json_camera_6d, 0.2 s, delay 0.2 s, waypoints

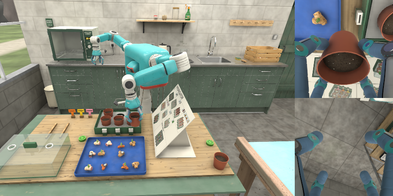R -485 -343 1672, -2 89 45, -23 43 -87, 80, tips 0 -46 123, 46 0 123, 0 47 123, -47 0 123. L -69 109 968, 12 88 45, -76 -21 62, 59, tips 0 36 123, 36 0 123, 0 -37 123, -36 0 123. Base. Camera 692, 2 -90 -45
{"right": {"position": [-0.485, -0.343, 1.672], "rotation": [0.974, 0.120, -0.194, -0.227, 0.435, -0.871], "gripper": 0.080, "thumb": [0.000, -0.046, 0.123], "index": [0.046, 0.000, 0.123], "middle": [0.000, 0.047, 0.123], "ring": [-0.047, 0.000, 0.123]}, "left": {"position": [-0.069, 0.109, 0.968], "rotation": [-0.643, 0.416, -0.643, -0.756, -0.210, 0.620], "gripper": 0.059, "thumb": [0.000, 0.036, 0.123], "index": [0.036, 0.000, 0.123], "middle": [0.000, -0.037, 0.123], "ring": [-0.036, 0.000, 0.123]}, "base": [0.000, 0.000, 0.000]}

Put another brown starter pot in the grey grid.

{"right": {"position": [-0.486, -0.344, 1.673], "rotation": [0.975, 0.124, -0.183, -0.219, 0.425, -0.878], "gripper": 0.079, "thumb": [0.000, -0.047, 0.123], "index": [0.047, 0.000, 0.123], "middle": [0.000, 0.046, 0.123], "ring": [-0.046, 0.000, 0.123]}, "left": {"position": [-0.129, 0.064, 1.057], "rotation": [-0.614, 0.436, -0.658, -0.778, -0.198, 0.596], "gripper": 0.043, "thumb": [0.000, 0.025, 0.120], "index": [0.020, 0.000, 0.119], "middle": [-0.002, -0.020, 0.119], "ring": [-0.020, 0.000, 0.118]}, "base": [0.000, 0.000, 0.000]}
